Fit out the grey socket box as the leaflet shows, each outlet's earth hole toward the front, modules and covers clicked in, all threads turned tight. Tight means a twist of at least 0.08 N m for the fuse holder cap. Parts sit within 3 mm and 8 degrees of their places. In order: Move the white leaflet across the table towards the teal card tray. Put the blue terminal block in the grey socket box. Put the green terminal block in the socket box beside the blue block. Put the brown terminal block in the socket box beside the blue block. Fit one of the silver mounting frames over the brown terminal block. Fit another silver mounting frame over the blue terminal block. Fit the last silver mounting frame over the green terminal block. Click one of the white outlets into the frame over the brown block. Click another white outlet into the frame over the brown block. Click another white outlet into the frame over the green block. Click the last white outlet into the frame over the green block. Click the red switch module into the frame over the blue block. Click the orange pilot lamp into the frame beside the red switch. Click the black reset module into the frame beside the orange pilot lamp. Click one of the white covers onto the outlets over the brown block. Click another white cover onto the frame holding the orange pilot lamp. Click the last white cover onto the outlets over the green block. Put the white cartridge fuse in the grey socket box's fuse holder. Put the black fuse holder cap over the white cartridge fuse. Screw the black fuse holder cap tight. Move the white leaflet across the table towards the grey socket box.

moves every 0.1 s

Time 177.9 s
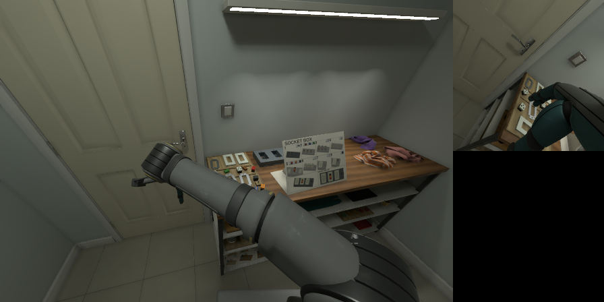C535 R469595334500600500500500600080t513490603i518589604m503590605e536554263

R501500501
B501498500
B504494502
B507487503
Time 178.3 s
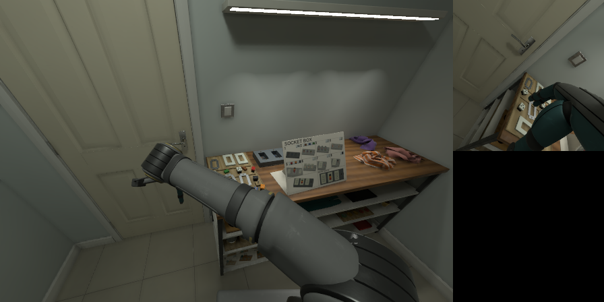C535 R469595335500600500500500600080t513490603i518589604m503590605e536554263

B511479505
B515472507
R502499501 B519466509
B522461510
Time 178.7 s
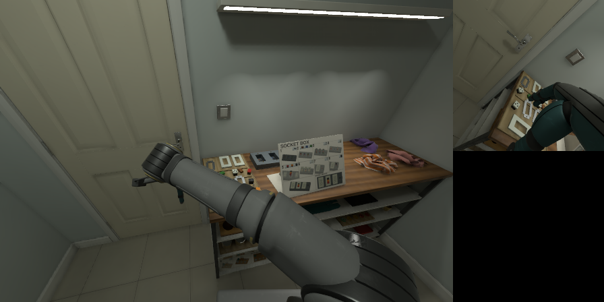C535 R469595335500600500500500600080t513490603i518589604m503590605e535554262

B526455511
B529450512
B531445514
B533441515
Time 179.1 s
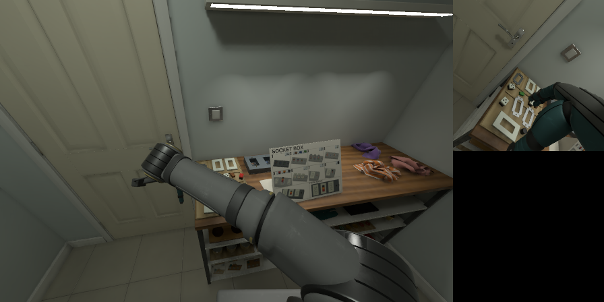C535 R469595334500600500500500600080t513490603i518589604m503590605e533554262

B535438515
B536436516
B537434517
B538433517
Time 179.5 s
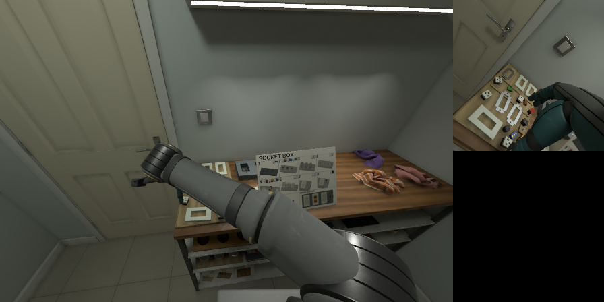C535 R469595334500600500500500600080t513490603i518589604m503590605e533554261

B539432516
B538433516
B537434517
B536436516
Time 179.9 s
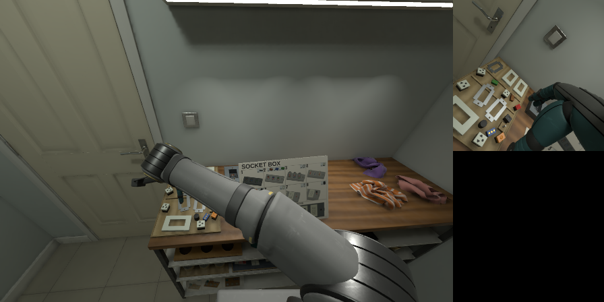C535 R469595334500600500500500600080t513490603i518589604m503590605e533554261

B535439515
B533442514
B531446514
B528451513
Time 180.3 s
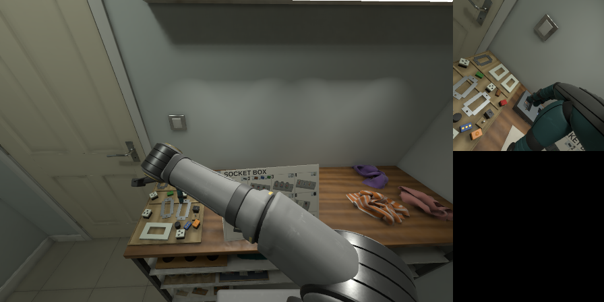C535 R469595334500600500500500600080t513490603i518589604m503590605e533554262

B525456511
B521462509
B518468508
B514474507
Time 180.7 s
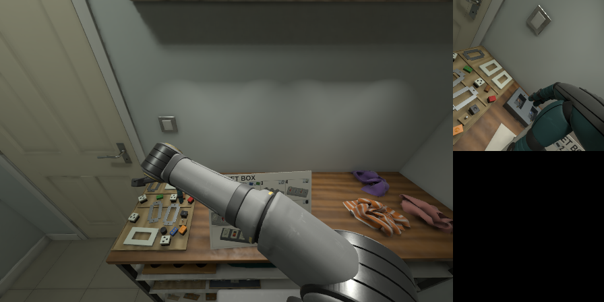C535 R469595334500600500500500600080t513490603i518589604m503590605e534554262

B511481505
B507488503
hold
hold
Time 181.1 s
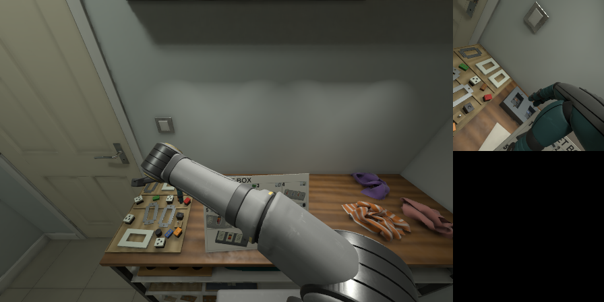C535 R469595334500600500500500600080t513490603i518589604m503590605e536554263

hold
hold
hold
R505499502t500502501i500498501m500497500
R509498504499500500500t500508501i500492501m500492500
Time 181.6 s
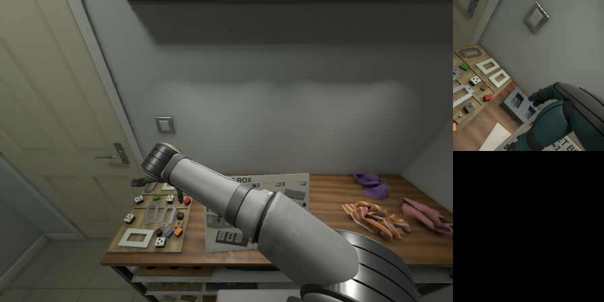C535 R469595334500600500500500600080t513490603i518589604m503589605e536554263

R517496508497500500500t500511501i500489501m500488500
R526494512495499500500t500512500i500488500m500488500
R537492517493499500500t500512500i500489500m500488500
R546491521492499500500t500508500i500495500m500493500
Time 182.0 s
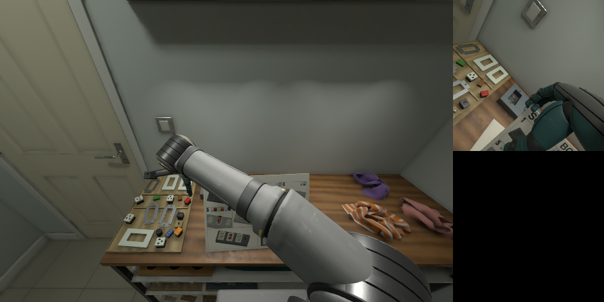C535 R476594337500600495499505600058t513504604i518574605m503575605e538554262

R555492526491499500500t500514500i500491500m500494500
R562493530489499500500t500503500i500499500m500498500
R568496533488498500500t500505500i500497500m500498500
R572499536487498500500t501521496i500486498m500491499
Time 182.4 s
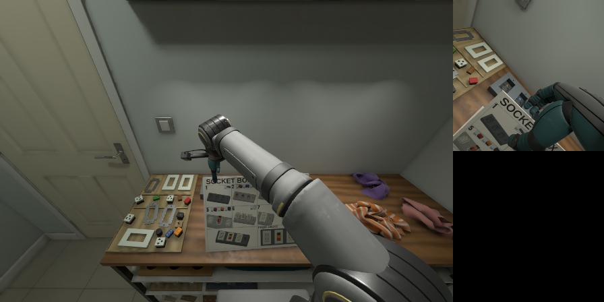C535 R496592346500599483497517599044t513512605i518569606m503570605e540554263

R575502539487498499500t500499500i500498500m500498500
R576504541487498499500i500502500
R568507537488498499500
R556509529490498500500
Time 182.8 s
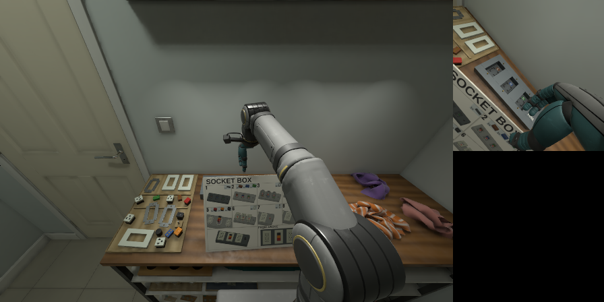C535 R520592359501595468495532595041t513513605i518566605m503567605e537556274

R538510517
R524510508497500499500
R511510500499500499500
R505510497
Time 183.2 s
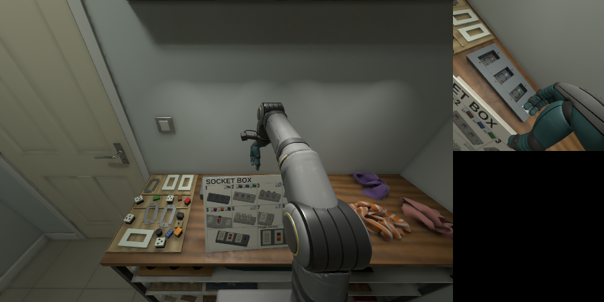C535 R531596363502593463494537593043t513512605i518567605m503568605e537557279

R501507496
hold
hold
hold
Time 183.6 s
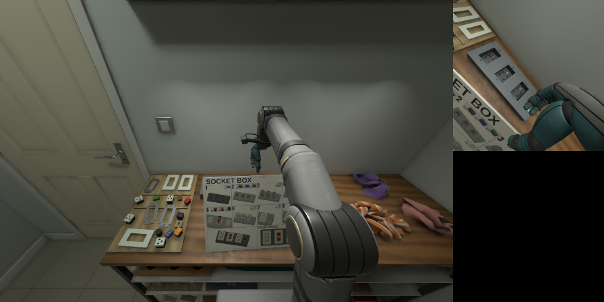C535 R531598362502593463494537593043t513512605i518567605m503568605e537557278

hold
hold
R502500501
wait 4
R501501500t500506500i500495500m500495500
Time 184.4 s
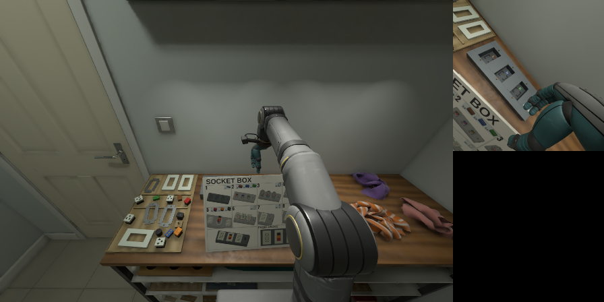C535 R531598362502593463494537593043t513512605i518567605m503568605e537557278

R501504498
R501508495i500495500m500495500
R501512493t500505500i500495500m500495500
R501516491t500504500i500495500m500495500
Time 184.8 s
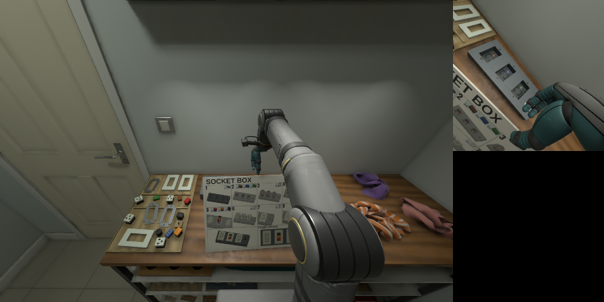C535 R531599361502593463495537593033t513517605i518562605m503562605e538556276

R501519490t500504500i500495500m500495500
R501519489t500504500i500495500m500495500
R501517490t500505500i500495500m500495500
R501513492t500505500i500495500m500495500
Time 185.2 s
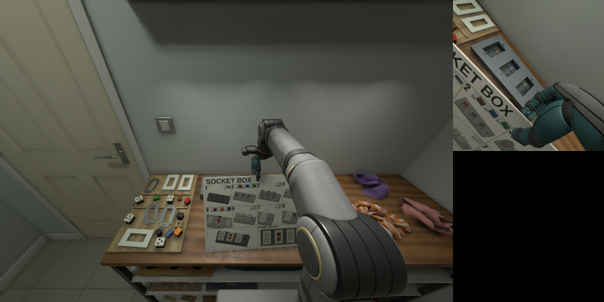C535 R531606357502593463495537593020t513522605i518555605m504555605e539555272

R501509495t500505500i500494500m500495500
Rt500505500i500494500m500495500
Rt500505500i500494500m500495500
Rt500505500i500494500m500495500
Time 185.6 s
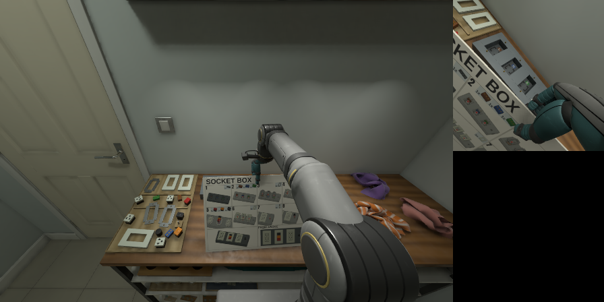C535 R532609356502593463494537593008t513528605i518548606m504549605e540555271

Rt500505500i500494500m500495500
Rt500505500i500499500m500494500
Rt500506500i500500499
Rt500507497i499492497m500498498
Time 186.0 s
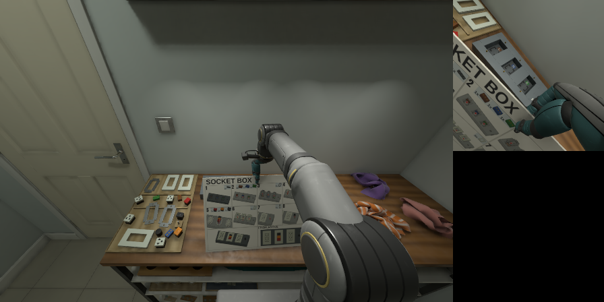C535 R532609356502593463494537593000t513532605i518545606m503545606e540555271

Rt502519491i499485494m500494496
Rt504530483i498479489m501491494
Rt504533481i497480489m501491495
R500498500
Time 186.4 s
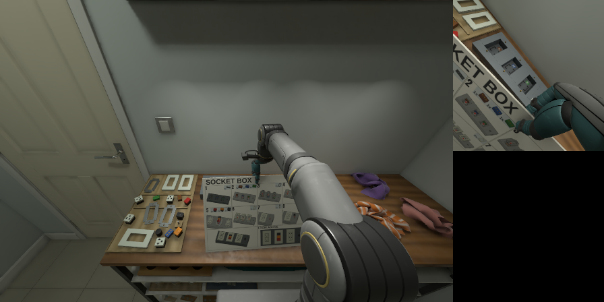C535 R532609356502593463495537593000t514533604i520542606m504543604e540555271

R501496500i497479488
R501494501
R501494501
hold
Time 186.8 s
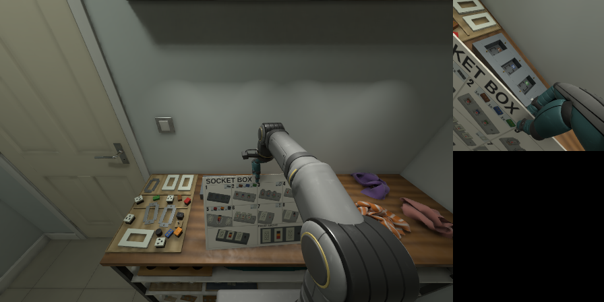C535 R532608356502593463495537593000t513534604i517543606m505544605e540555271

hold
hold
R501498499501500501500
R501498498502500501500
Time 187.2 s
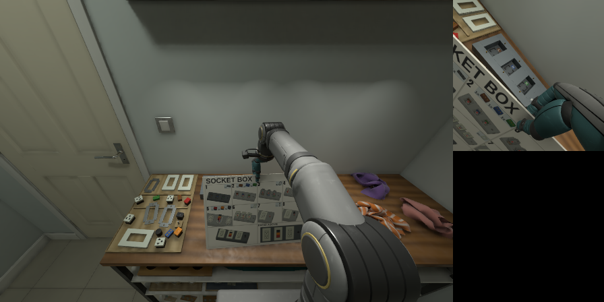C535 R532607356502593463494537593000t513534604i517543606m505544605e540555271

R501497495504500501500
R501495492506500500500
R502493488508500500500
R503491484510500500500t506531482
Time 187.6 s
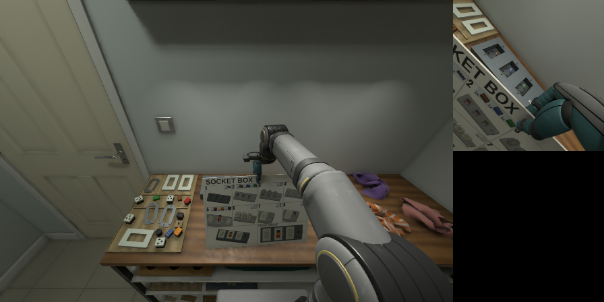C535 R532606353502595469494531595000t513534604i517543605m505544605e542554265

R503490480511500501500
R503489476511500501500
R502488475511500501500
R502488477509500501500
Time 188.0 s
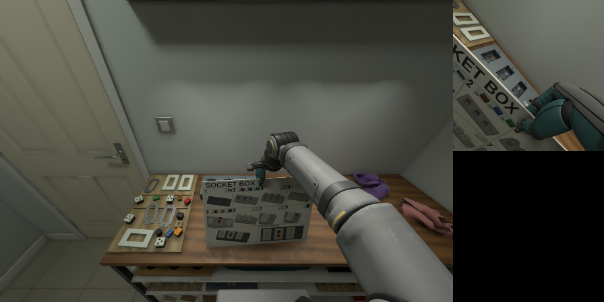C535 R532602345501599484494516598000t513534604i517543605m505544605e548554252

R501488481507500500500e516507471
R502489486505500500500
R501491491504500500500
R501493494
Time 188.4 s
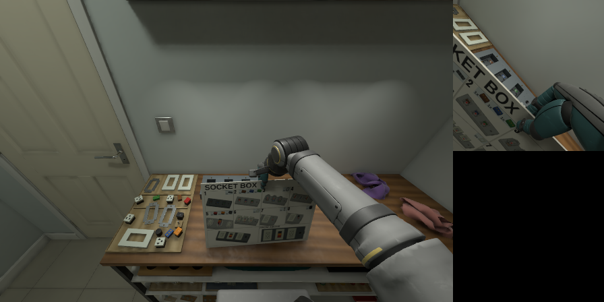C535 R533599341500600490494510599000t513534604i517543605m505544605e553557244

hold
hold
hold
R504499500
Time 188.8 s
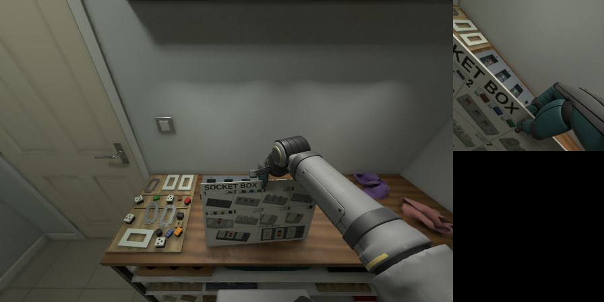C535 R533599340500600491494509599000t513534604i517543605m505544605e553557242

R509499499
R517498497
R524498496
R533498494500501500500
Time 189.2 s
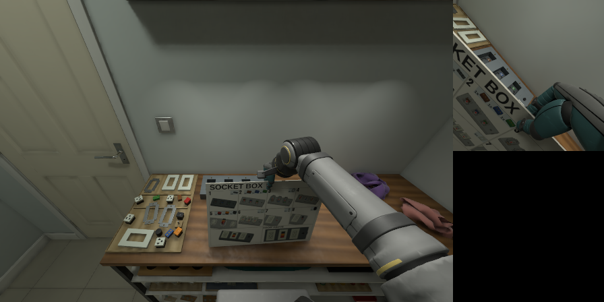C535 R539598339500600491494509599000t513534604i517543605m505544605e554557241

R541498492500502500500
R548497490500503500500
R552497489500504500500
R553497489500505500500
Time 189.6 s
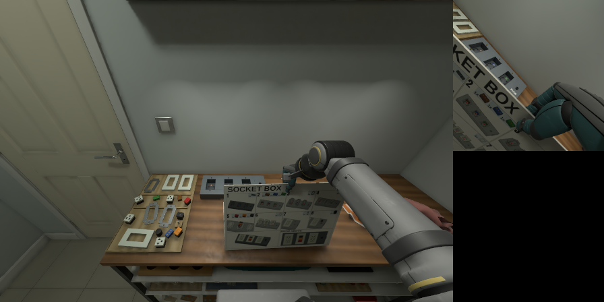C535 R554598335499600491498509600000t513534604i517543605m505544605e556559237

R552498490500506499500
R549498490500507499500
R547499490500508499500
R545499490500511500500e501501496
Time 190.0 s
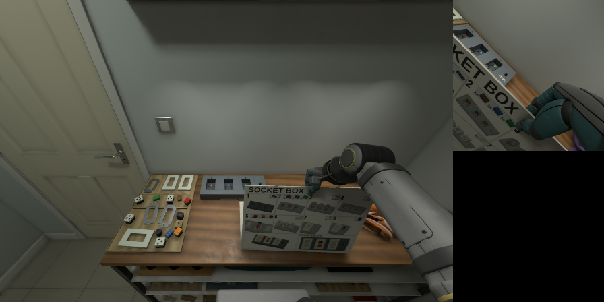C535 R571597332499600491506509599000t513534604i517543605m505544605e557560234

R543499490499514500500e499500498
R540499491499518500500
R537499492500520500500
R533499494500522499500
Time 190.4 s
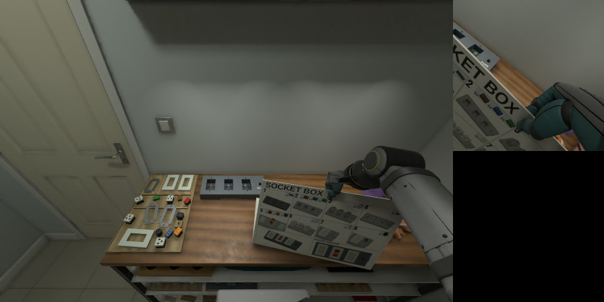C535 R584598329497600492526509596000t513534604i517543605m505544605e556560234

R530499495500522499500
R527499497500523499500
R524499499500524500500
R520499502500524500500t507531482
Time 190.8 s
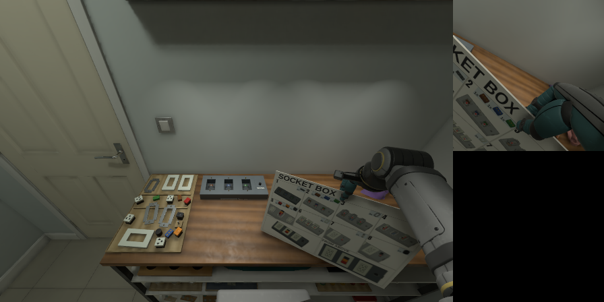C535 R592598327495600492548509587000t513534604i517543605m505544605e551559236

R517499504500524500500
R514500508500524500500
R513500512500525499500
R511499517500525499500
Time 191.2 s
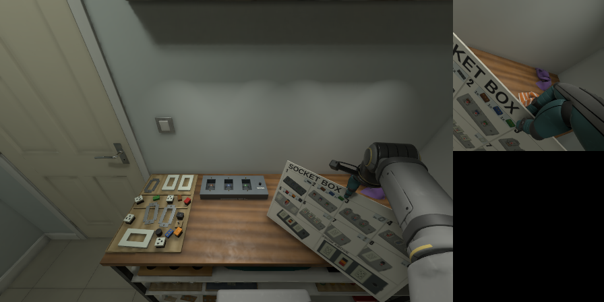C535 R598598329493600494571509570000t514534604i517543606m505544605e548556243

R510499520500524499500
R508499523500523500500
R505499525500523500500
R502499529500522500500
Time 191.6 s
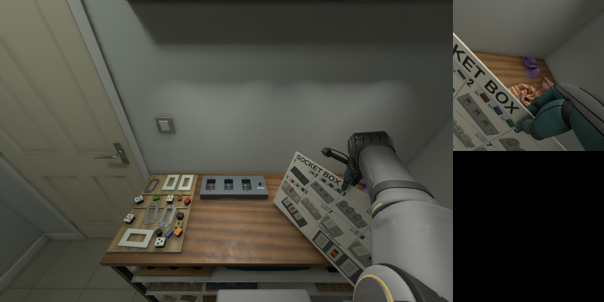C535 R601598337492600496589509545000t514534604i517543606m505544605e546554254

R499499533500521500500
R498500535500520500500
R496500537500519500500
R492500538500518499500
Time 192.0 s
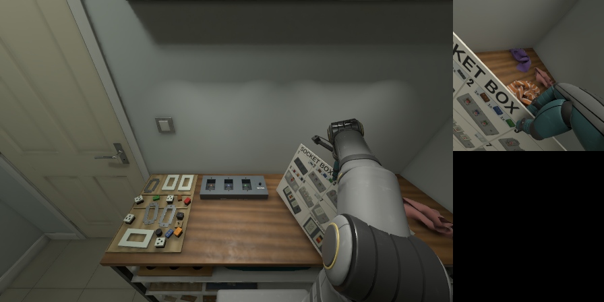C535 R600598349491600498597510522000t514534604i517543606m505544605e545555269

R489501539500516499500
R485502538500514500500
R484503535500512500500
R484503530500509500500
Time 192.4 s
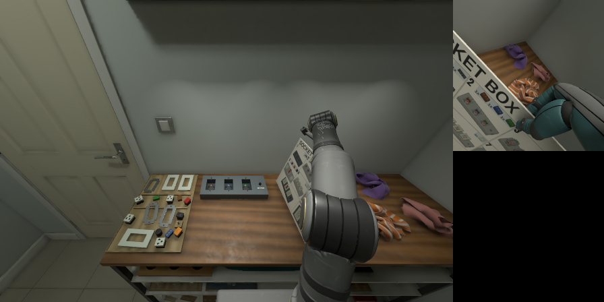C535 R595598362491600499599509506000t514534604i517543606m505544605e544559284

R486503525501507500500
R489502518501505500500
R493501512
R497501506500502500500
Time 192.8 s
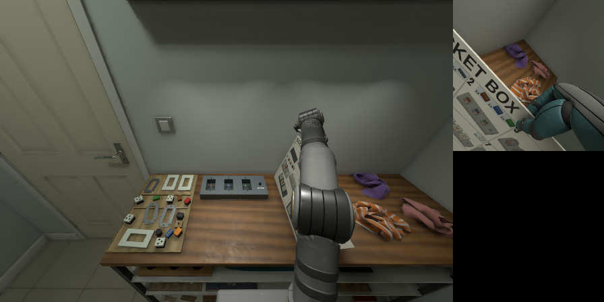C535 R591599367491600500600509500000t514534604i517543606m505544605e544562291

R500503503
R503505501500500501500
R506507500500500503500
R512507500500500505500
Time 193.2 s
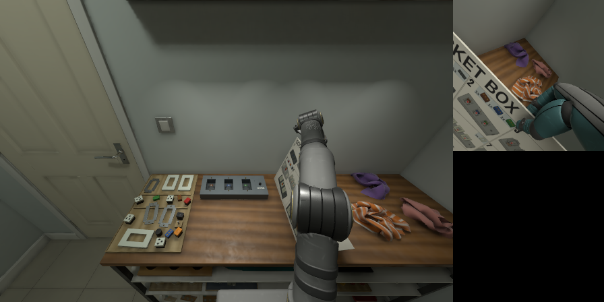C535 R592602368489599500599511500000t514534604i517543606m505544605e544563292

R518506500500500507500
R523506500500500509500i498479489m499490494
R526507500500500510500
R526509499500500510500
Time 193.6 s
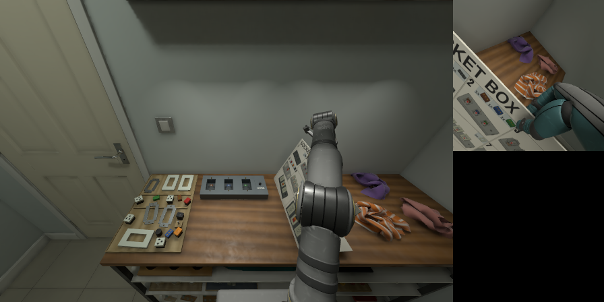C535 R599604368479598500598521499000t513534604i518543606m503544605e549566296

R526509499501500510500m500493496
R524509499501500510500
R522509500500500509500i497479489m501494497
R518508500500500508500
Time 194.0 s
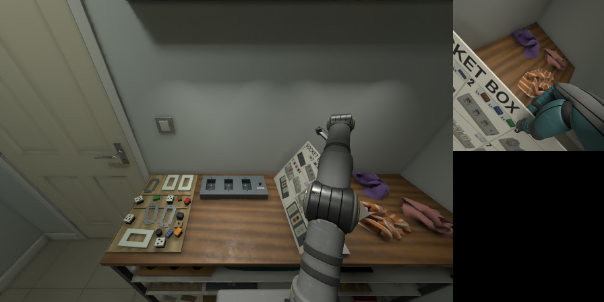C535 R607607368468595500595532500000t513534604i518543606m502544605e556570299

R514507500500500506500
R510505500500500505500
R507503500
hold
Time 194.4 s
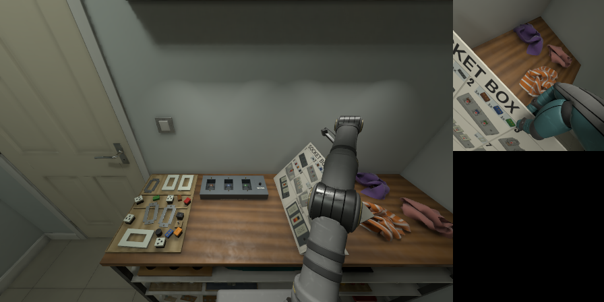C535 R610609368463593500593537499000t514534604i519544606m503544605e560573302

hold
Rm501492496
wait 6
R499500500t503516493i498489495m501496498
R499499500t499500500i500499500m500499500
Rt500499500i500501500m500501500
R500498500t500499500i500501500m500502500
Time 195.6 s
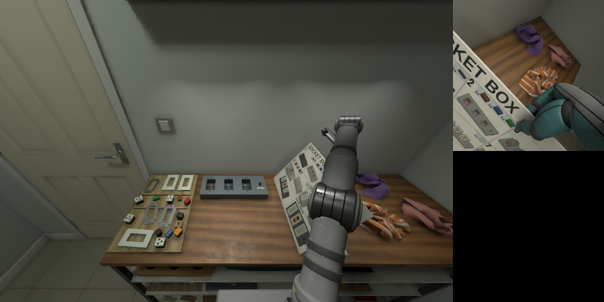C535 R610609368463593500593537499000t513533604i519545606m503545605e560574302

R501496499500500499500t501499499i500502499m500502499
R503494498500500497500t501499500i500504500m500503500
R505489495500500494500t500492500i501515500m500508500
R507484492500500491500t499485500i500519498m500513501
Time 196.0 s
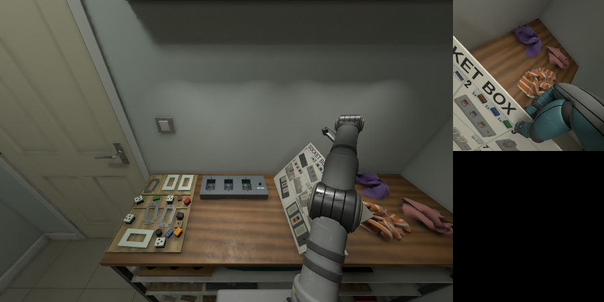C535 R611607368466594500594534499007t514529604i519548607m503549605e560573301

R510477486500500486500t499482500i499523495m500517500
R511474480500500483500i499515498m500514500
R505475475500498482500i499507501
R493480475500496485500i500500502
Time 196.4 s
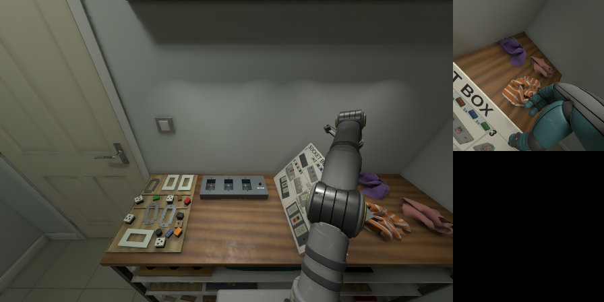C535 R614600362483598500598517500043t513512604i518569604m503566605e554566295

R472486479500491488500
R454490485500486491500
R440494490501481494500
R436496492501478496500
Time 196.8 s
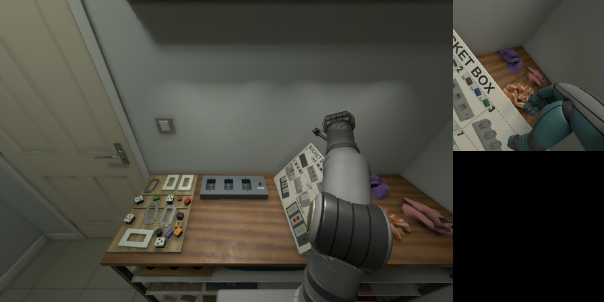C535 R602595356495600500599505514044t513511604i518568605m503567605e546557279

R439500492500478497500
R443504492500478498500
R446509492500479498500
R449512492500479499500
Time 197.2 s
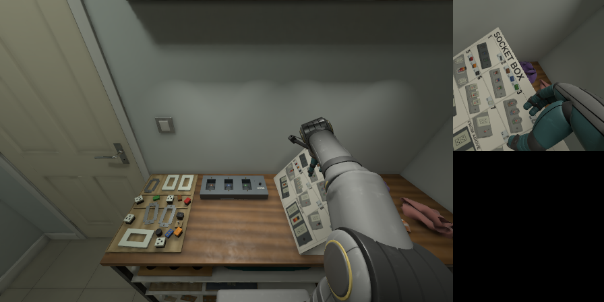C535 R582596353499600500592501539044t513511604i518568606m503567605e544554263

R453515493500480499500
R458516494500481500500
R466515495500484500500
R473513496500487501500
